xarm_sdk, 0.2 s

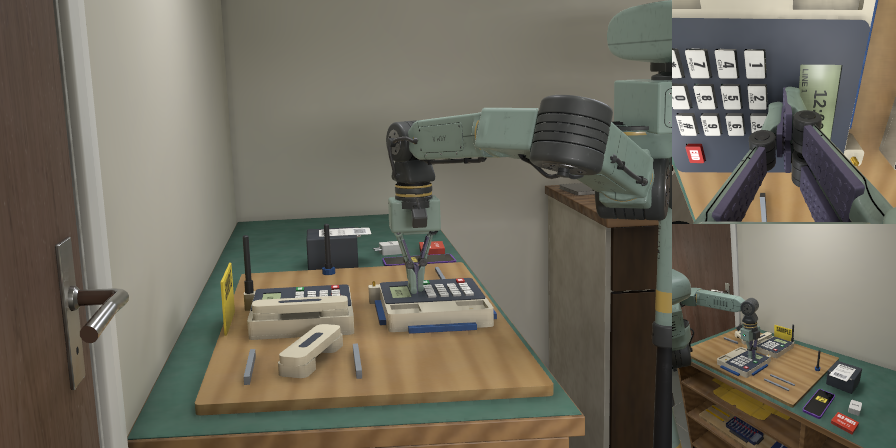R 590 -30 62, 1 0 -100, 100 0 1, 0. Base. Camera 745 1412 436, -1 -98 -18, -100 2 -5
arm.set_servo_cartesian([590.4, -30.2, 62.4, 179.6, 0.1, 90.1])
arm.set_gripper_position(0)
base.move(0.0, 0.0, 0.0)

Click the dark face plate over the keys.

arm.set_servo_cartesian([590.4, -30.2, 49.9, 180.1, 0.2, 90.1])
arm.set_gripper_position(2)
